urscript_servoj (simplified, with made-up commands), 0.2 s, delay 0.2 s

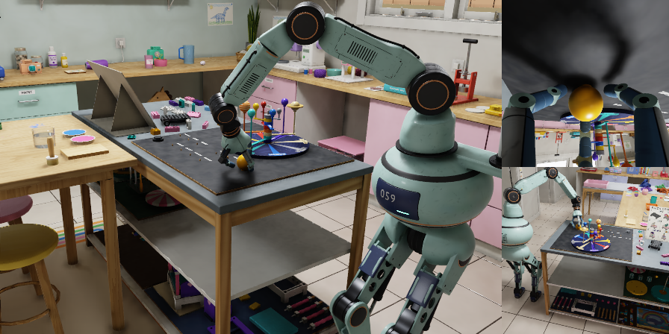R joints 46 53 85 -34 52 72, 238 -483 800, -50 -25 -83, 1 -96 29, 64, tips 0 -40 146, 34 20 147, -35 20 147. Torso joints 260. Base. Camera 1121 776 1331, -55 -76 -34, -81 58 2
servoj([0.8057, 0.9227, 1.4817, -0.5925, 0.9134, 1.2650])
rq_move(140)
set_thumb([0.000, -0.040, 0.146])
set_index([0.034, 0.020, 0.147])
set_middle([-0.035, 0.020, 0.147])
set_torso([0.260])
set_base([0.000, 0.000, 0.0000])

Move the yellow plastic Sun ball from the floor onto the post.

servoj([0.9085, 0.8525, 1.5503, -0.3183, 0.7573, 1.0362])
set_index([0.034, 0.021, 0.147])
set_middle([-0.035, 0.021, 0.147])
set_base([0.000, 0.000, -0.0001])
